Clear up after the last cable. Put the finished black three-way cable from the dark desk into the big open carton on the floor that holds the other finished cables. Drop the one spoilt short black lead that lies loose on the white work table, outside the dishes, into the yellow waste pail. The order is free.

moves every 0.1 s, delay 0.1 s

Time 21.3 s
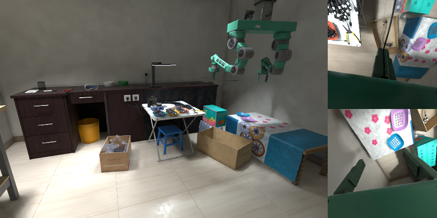C516 R809561762500600500401500487104e787520673 L646554736500600500598500518002e677519651

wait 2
R500502500 L500502500
R500506500e500506500 L500506500e500506500
R500511500e500511500 L500511500e500511500
R500515500e500516500 L500515500e500516500
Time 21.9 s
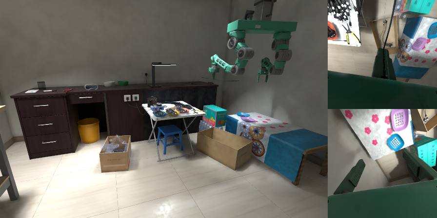C516 R809562762500600500401500487104e787520673 L646555736500600500598500518002e677520651

R500519500e500519500 L500519500e500519500
R500523500e500522500 L500524500e500522500
R500527500e500524499 L500527500e500525499
R500528500e500525499 L500528499e500526499
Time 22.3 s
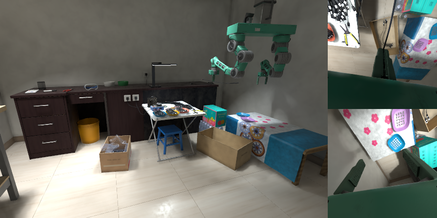C516 R809569762500600500401500487104e787528673 L646562736500600500598500518002e677527651

R500527500e500526500 L500526500e500526500
R500525500e500526500 L500525500e500525500
R500525500e500526500 L500525501e500525500
R500526500e500526500 L500526500e500526500
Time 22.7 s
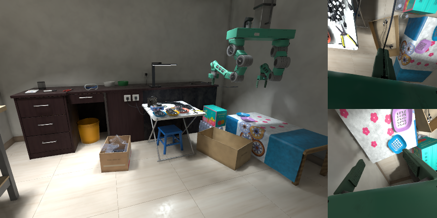C516 R809580762500600500401500487104e787537672 L646572736500600500598500518002e677537651

R500525500e500526500 L500525500e500526500
R500525500e500525500 L500524500e500525500
R500525500e500525500 L500525500e500525500
R500526500e500525500 L500526500e500525500
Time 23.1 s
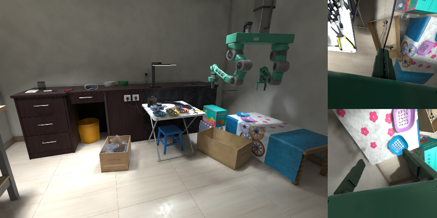C516 R809589762500600500401500487104e787547672 L646582736500600500598500518002e677547651

R500524500e500525500 L500524500e500524500
R500524500e500524500 L500524500e500524500
R500523500e500524500 L500523500e500524500
R500524500e500524500 L500524500e500524500
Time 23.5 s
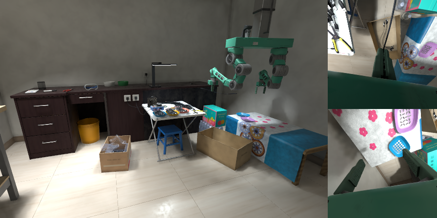C516 R809599762500600500401500487104e787557672 L646592736500600500598500518002e677557651

R500524500e500524500 L500524500e500524500
R500525500e500524500 L500525500e500524500
R500525500e500524500 L500524500e500524500
R500524500e500524500 L500524500e500524500
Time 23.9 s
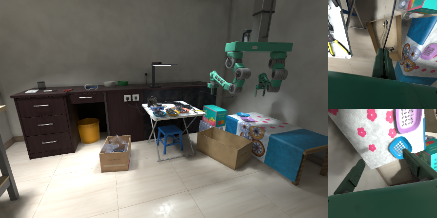C516 R809608762500600500401500487104e787566672 L646602736500600500598500518002e677566651

R500523500e500524500 L500523500e500524500
R500522500e500524500 L500523500e500524500
R500523500e500524500 L500523500e500524500
R500523500e500524500 L500523500e500523500
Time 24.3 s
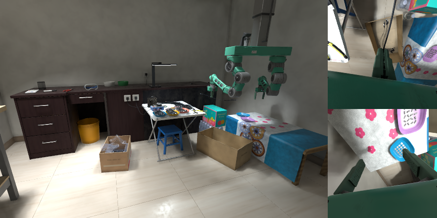C516 R809618762500600500401500487104e787576672 L646611736500600500598500518002e677575651

R500524500e500523500 L500523500e500523500
R500523500e500523500 L500523500e500523500
R500523500e500523500 L500523500e500523500
R500521500e500523500 L500522500e500523500
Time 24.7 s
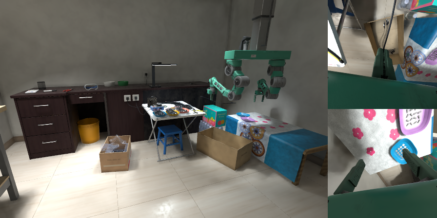C516 R809627762500600500401500487104e787585672 L646620736500600500598500518002e677584651

R500518500e500521501 L500518500e500521501
R500514500e500518501 L500514500e500517501
R500509500e500511500 L500509500e500511501
R500505500 L500505500
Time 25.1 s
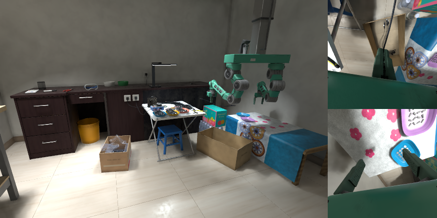C516 R809634762500600500401500487104e787593673 L646627736500600500598500518002e677592651

R500502500
hold
hold
hold
L504511492
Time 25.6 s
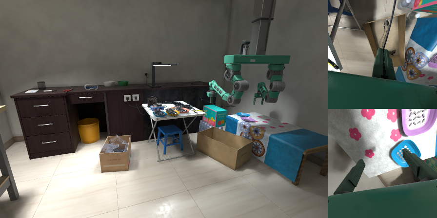C516 R809635762500600500401500487104e787594673 L646628736500600500598500518002e677594651

L508522482500500501500
L514535470500500502500
Re500499500 L517542464500500502500e512509455
L518547461499500502500
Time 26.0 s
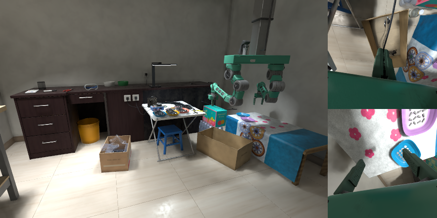C516 R809635762500600500401500487104e787594673 L650637729498600501598502518002e679595643

L517546462499500502500
L517544463500500503500
L517546463
L518547462500500502500
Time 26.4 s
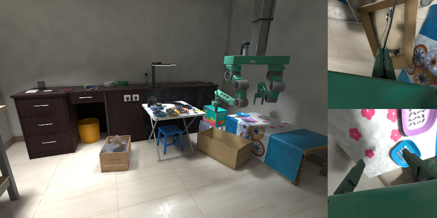C516 R809635762500600500401500487104e787594673 L656655714495600500598505518002e682594624

L517547463500500502500
L517549465500500502500
L515551468500500502500
L512554473
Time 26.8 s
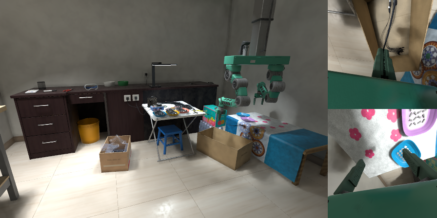C516 R809635762500600500401500487104e787594673 L663674700492600499598508518002e679587610

L510557478500500501500
L508559484500500501500
L507559489
L504561494
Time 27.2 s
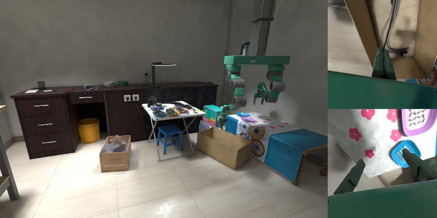C516 R809635762500600500401500487104e787594673 L666696692490599499598510518002e670588608

L502562498
L501561500
L501562500
L500562500
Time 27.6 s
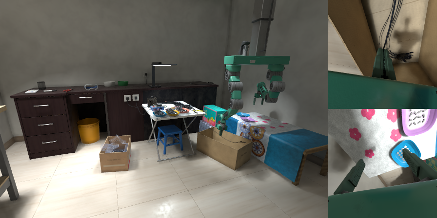C516 R809635762500600500401500487104e787594672 L667720690490599499598510518002e668596616

L500561500
L500561500
L500560500
L500557500
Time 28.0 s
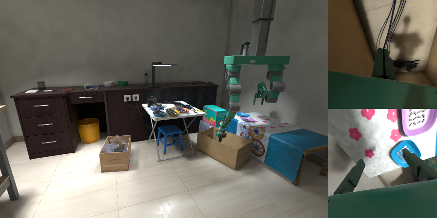C516 R809635762500600500401500487104e787594672 L667744690490599499598510518002e669606630

L500550500
L500541499e503511555
L500531499
L500521499
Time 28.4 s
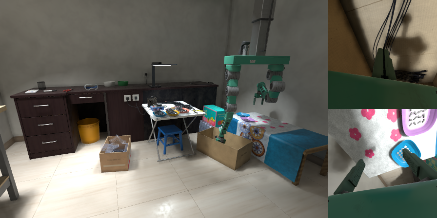C516 R809635762500600500401500487104e787594672 L667763691490599500598510518002e671613651

L500514499500500500523
L500507498
L500504497
hold
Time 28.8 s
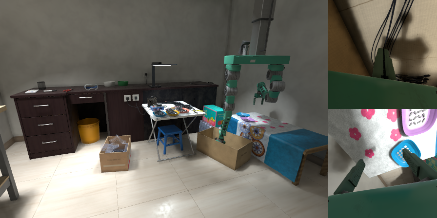C516 R809635762500600500401500487104e787593672 L667768691490599500598510518004e671614664

hold
hold
hold
L500500500
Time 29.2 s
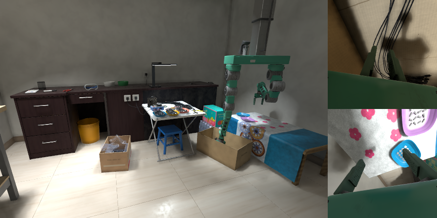C516 R809635762500600500401500487104e787593672 L667768690490599500598510518029e672614665

hold
hold
L500488500
L500476500
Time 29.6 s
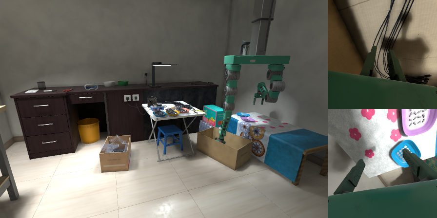C516 R809635762500600500401500487104e787593672 L667768690490599499598510518029e672614665

L500460498
L500449497
L500440500
L500438502
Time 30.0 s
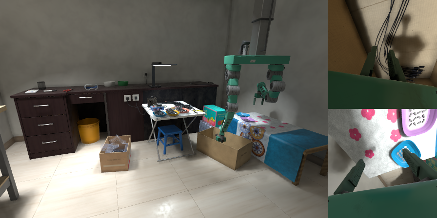C516 R809635761500600500401500487104e787593672 L667752690490599499598510518029e670610643

L500438502
L500438501
R505498498500502500500 L499439500500499500500
R511496496501504500500 L497439501500498500500
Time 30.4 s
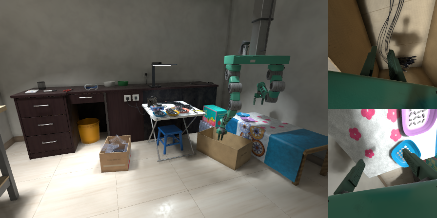C516 R809635762500600500401500487104e787593672 L667728690490599500598510518029e668601624

R520493493502507499500 L494439503500495500500
R526492491502509499500 L491440505500493500500
R530491489502511499500 L486441506500489499500
R530490489502511499500 L481443507500485499500
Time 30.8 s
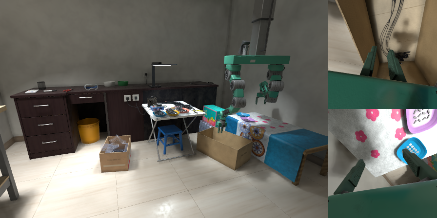C516 R817632759501600502400501497104e786593672 L665704691490600499596510525029e672591613

R530489488502511498500 L476447509501482499500
R530489488502511498500 L473452510501480499500
R528490487502511498500 L472457510501479499500
R528490486502511499500 L472460511501479499500
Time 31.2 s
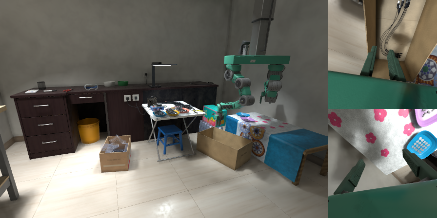C516 R829628754503600505401502512104e784593671 L656684694493600499588507547029e689586612

R527490485502511498500 L472461511501479499500
R527490483502511498500 L471462510500479499500
R526490482502511498500 L472462509500479499500
R526490481502511498500 L472461510501479499500
